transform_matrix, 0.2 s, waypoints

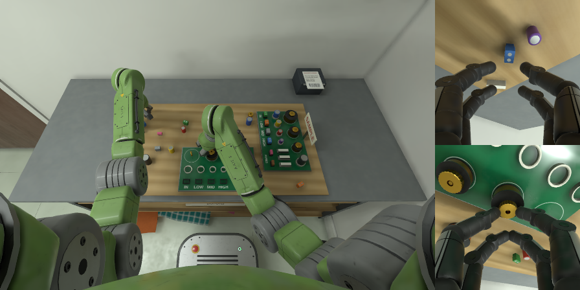R 473 32 65, 22 13 -97, -50 87 0, 18, tips 18 -16 146, 18 18 146, -18 7 146, -18 -4 146. L 628 339 61, 23 25 -94, -74 67 0, 30, tips 18 23 147, 18 -23 146, -18 -23 147, -18 23 146. Base. Head 0 60. Camera 100 1 730, 50 0 -87, 0 -100 0
right matrix: -0.837 -0.499 0.222 0.473 -0.482 0.866 0.130 0.032 -0.257 0.002 -0.966 0.065; gripper: 0.018; thumb: 0.018 -0.016 0.146; index: 0.018 0.018 0.146; middle: -0.018 0.007 0.146; ring: -0.018 -0.004 0.146
left matrix: -0.635 -0.738 0.230 0.628 -0.693 0.675 0.252 0.339 -0.341 0.001 -0.940 0.061; gripper: 0.030; thumb: 0.018 0.023 0.147; index: 0.018 -0.023 0.146; middle: -0.018 -0.023 0.147; ring: -0.018 0.023 0.146
base: 0.000 0.000 0.000
head: 0.001 1.049

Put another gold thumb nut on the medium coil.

right matrix: -0.966 -0.035 0.256 0.474 -0.034 0.999 0.009 0.024 -0.257 0.000 -0.967 0.065; gripper: 0.003; thumb: 0.019 -0.005 0.142; index: 0.018 0.004 0.140; middle: -0.018 -0.008 0.139; ring: -0.018 0.012 0.138
left matrix: -0.634 -0.738 0.230 0.628 -0.694 0.675 0.252 0.340 -0.342 0.000 -0.940 0.062; index: 0.018 -0.023 0.147
